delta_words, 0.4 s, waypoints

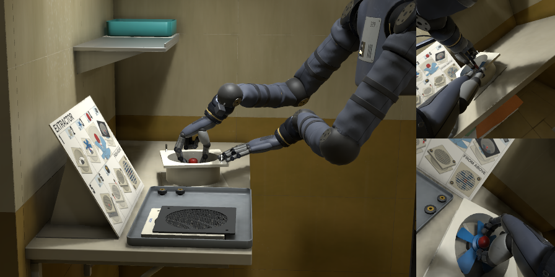R -40 500 1988, 0 100 0, -99 0 12, 38, tips 15 21 124, 24 73 125, 6 73 125, -10 40 65, -22 39 59. L 138 527 1960, -20 97 15, 95 23 -22, 30, tips 56 -104 74, 26 -143 97, 4 -154 102, -18 -145 97, -40 -123 85. Camera 563, 0 21 98, 100 -1 0

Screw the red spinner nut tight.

R away 4 tipaway 0 open 1t500500500i500500500m500500500r500500500l500500500 L right 2 down 10 near 3 tipright 3 close 15i500500500m498515514r499506507l500500500
